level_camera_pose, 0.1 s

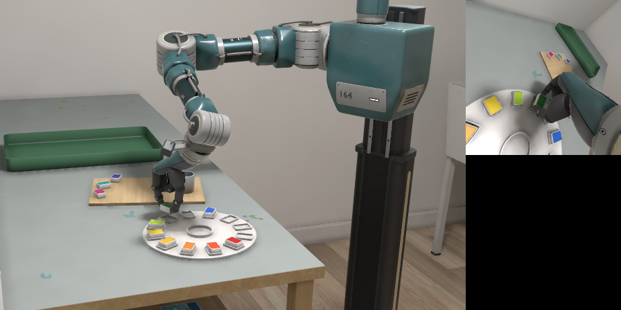R -127 554 1388, 0 100 1, -76 -1 65, 15, tips 15 26 124, 15 69 125, 7 44 69, -10 41 61, -21 40 55. Base. Camera 601, 1 30 95, 100 -3 0
R468638597500600501424499565015t500500500i500500500m500500500r500500500l500500500 B500500500

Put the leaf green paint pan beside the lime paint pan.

R468641597500600501424499565001t501505499i500495499
